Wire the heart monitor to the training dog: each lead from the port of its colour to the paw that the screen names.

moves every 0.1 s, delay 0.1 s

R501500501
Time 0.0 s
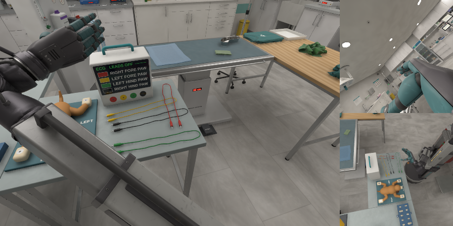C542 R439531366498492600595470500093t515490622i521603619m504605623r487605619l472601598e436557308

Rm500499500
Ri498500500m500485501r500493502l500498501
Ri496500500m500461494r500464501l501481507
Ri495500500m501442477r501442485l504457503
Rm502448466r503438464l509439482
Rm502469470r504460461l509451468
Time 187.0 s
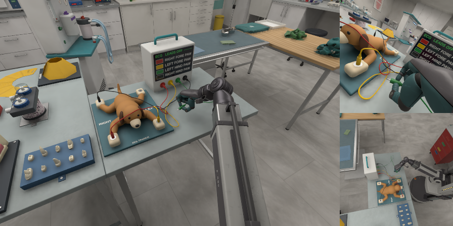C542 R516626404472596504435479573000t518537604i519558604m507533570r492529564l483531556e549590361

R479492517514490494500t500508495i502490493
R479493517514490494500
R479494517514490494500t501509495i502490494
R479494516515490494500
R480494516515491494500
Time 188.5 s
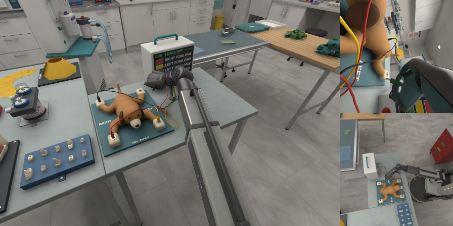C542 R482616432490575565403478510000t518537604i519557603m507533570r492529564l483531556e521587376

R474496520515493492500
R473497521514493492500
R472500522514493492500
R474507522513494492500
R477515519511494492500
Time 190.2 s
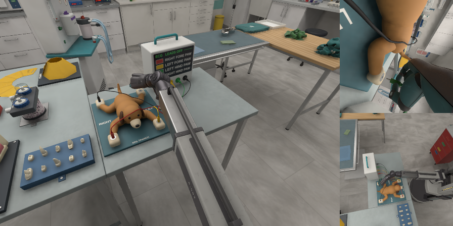C542 R461622449490549587401504486000t519536604i519558604m507533571r492529564l483531556e502596388

hold
R501500501
R501501501
R501503501501500501500m500500501r500500499l501500502
R502504501
R502505501501500501500
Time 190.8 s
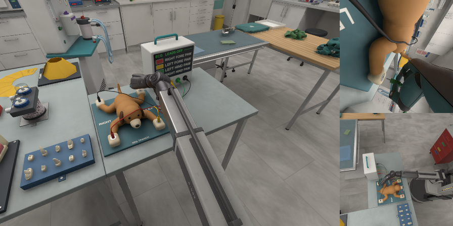C542 R462623449490548587401503486000t519536604i519558604m507532571r492529565l483531557e502597388

R501504500t500503498m500500502r499500500l500500502
R501503500
R501502500l500500502
R501502501
R501502501
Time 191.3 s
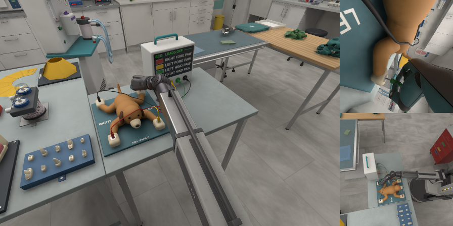C542 R462625449489548587401503486000t519536604i519558604m507532573r492529566l483531558e503599387

R501502500
R501502500
hold
R501502501
hold
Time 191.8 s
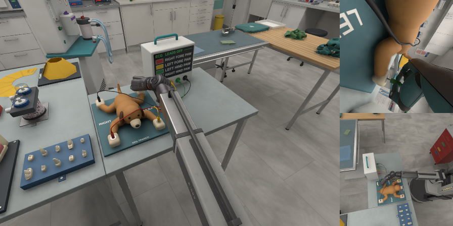C542 R462626449489548587401503486000t519536604i519558604m507532573r492529566l483531558e503600387

R501502501
R501503501i501494497
R501500501t500505497i501493496m500500499r500500498l501500500
Rt501505497m500500498r500500497
hold
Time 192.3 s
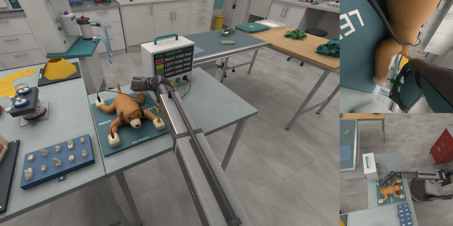C542 R462626449489548587401503486000t518536604i519558604m507532572r492529565l483531557e503600388

Rm500500498
Rl501500500
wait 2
Rt500509495i502490494m500500501
Rt501511493i503488492
Rt501512493i503487492m500501500
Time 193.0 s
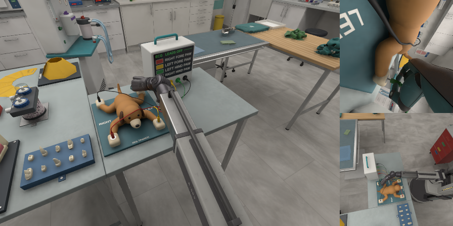C542 R462626449489548587401503486000t519536604i519557603m507532570r492529564l483530556e503600388

Rm500500499
R501501500
R501502500
Rt502513492i503488492
R500502501t502516490i503485490
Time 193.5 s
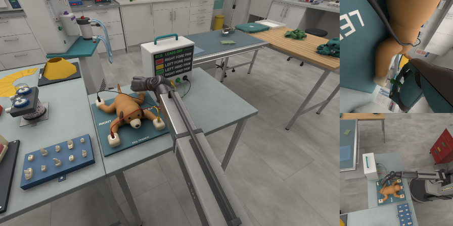C542 R462626449489548587401503486000t518537604i519557603m507532570r492529564l483530556e503601387

R500504501t503519487i504483487
R501506501t503521485i504481485
R501508501t504523482i505480483
R501509501t504525480i505479482
R501512501
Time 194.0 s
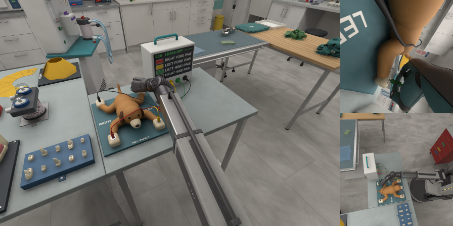C542 R462628449489547587401502487000t517537604i519556603m507532570r492529564l483530556e502602387

R501514501
R501512502
hold
R501504502t506524480i506478480
R501500502
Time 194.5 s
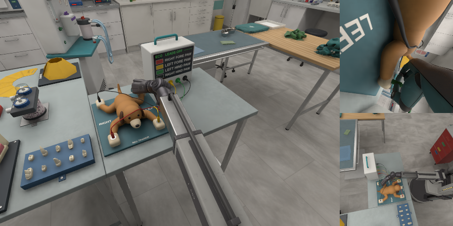C543 R458638446489548587401502487000t515538604i519556603m507532570r492529564l483530556e499612385

R501498502
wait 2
Rt504522483i505481484
Rt501510494i502491494r500500499
Rt500499500i500501500r500500499l499500500
Rr499500500l499500500
Rt500499500r499500500l501500500
Rt500499499i500501500r500500501l501500500
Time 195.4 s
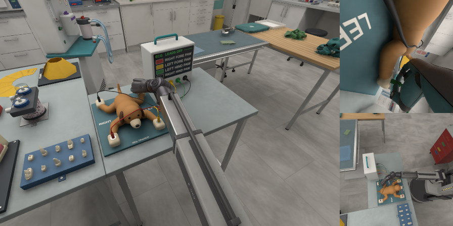C542 R462629448489548587401503486000t517536605i519558603m507532570r491529565l482530556e503603387

Rt500497500i499502501r501500500
Rt500493501i499507502m500500504r500500503l500500502
Rt500491500i498510502m500501505r500501507l500501509
Rt501495499m499502511r499501506l500500507
Rt501499499i500503500l500501509
Rm500501505r500501503l500501506
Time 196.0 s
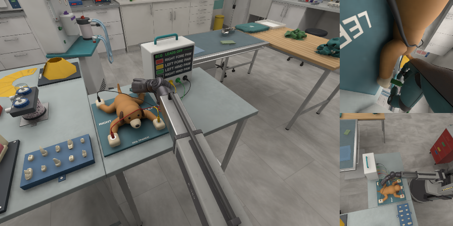C542 R462629449489548587401503486008t517527605i518567605m507533575r492529571l483531562e503603387

Ri500498500m500501503r500501503l500501505
R501498498t500501500m500501503r500501503l500502505
R502497495r500501503l500501502
R502492491m500501503l500501502
R502487489m500501503l500500502
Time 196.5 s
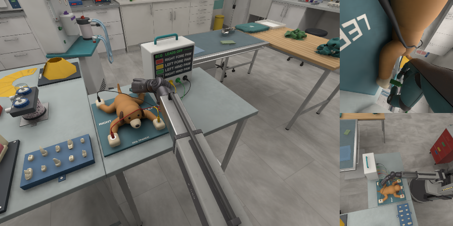C542 R462629448489548587401503486007t518529604i518567605m506535583r492531577l482532569e503602386

R502483488m500501503
R503482489
R502487493m500501502
R501494498
R501499500
